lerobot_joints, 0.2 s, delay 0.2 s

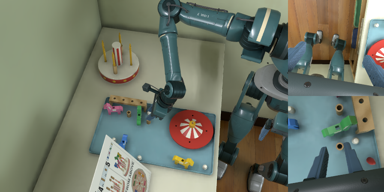R joints 81 95 -110 122 -130 75 115, 303 -506 867, 9 -41 -91, -97 -23 1, 31. L joints 101 8 -86 102 -79 93 -85, 349 -47 1060, 0 0 -100, 0 -100 0, 110. Torso joints 415. Base. Camera 877 -272 1870, -53 -24 -82, -40 91 -1
{"right_j1.pos": 81.0, "right_j2.pos": 94.9, "right_j3.pos": -109.7, "right_j4.pos": 121.8, "right_j5.pos": -129.8, "right_j6.pos": 75.2, "right_j7.pos": 115.1, "right_grip.pos": 28, "left_j1.pos": 100.6, "left_j2.pos": 8.2, "left_j3.pos": -86.0, "left_j4.pos": 102.2, "left_j5.pos": -78.6, "left_j6.pos": 93.1, "left_j7.pos": -85.3, "left_grip.pos": 100, "t1.pos": 414.9, "forward.pos": 0.0, "left.pos": 0.0, "turn_left.pos": 0.0}

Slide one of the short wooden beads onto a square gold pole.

{"right_j1.pos": 79.3, "right_j2.pos": 94.5, "right_j3.pos": -111.0, "right_j4.pos": 120.1, "right_j5.pos": -131.2, "right_j6.pos": 72.2, "right_j7.pos": 115.9, "right_grip.pos": 28, "left_j1.pos": 100.6, "left_j2.pos": 8.1, "left_j3.pos": -86.0, "left_j4.pos": 102.1, "left_j5.pos": -78.6, "left_j6.pos": 93.1, "left_j7.pos": -85.3, "left_grip.pos": 100, "t1.pos": 414.9, "forward.pos": 0.1, "left.pos": -0.1, "turn_left.pos": 0.0}
